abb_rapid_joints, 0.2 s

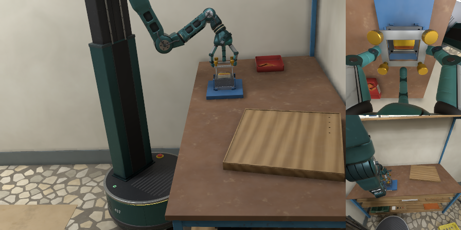R joints -50 15 106 -28 -91 -141, 385 281 147, 0 0 -100, -100 -5 0, 79, tips 0 -61 152, 53 30 152, -19 11 147. Torso joints 720. Base. Camera 1497 -1322 774, -62 66 -42, 76 65 -10
MoveAbsJ [-49.9,14.5,106.5,-28.1,-90.8,-141.2], vmax, fine, tool0;
g_MoveTo 79.1;
Set_thumb [0.0,-61.3,152.2];
Set_index [52.5,30.3,152.4];
Set_middle [-18.7,10.8,147.0];
Set_torso [719.8];
Set_base [0.0,0.0,0.0];

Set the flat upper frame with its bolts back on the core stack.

MoveAbsJ [-49.9,14.1,105.8,-28.1,-89.8,-140.6], vmax, fine, tool0;
g_MoveTo 64.9;
Set_thumb [0.0,-33.7,149.8];
Set_index [18.0,11.3,145.9];
Set_middle [-19.3,11.2,147.2];
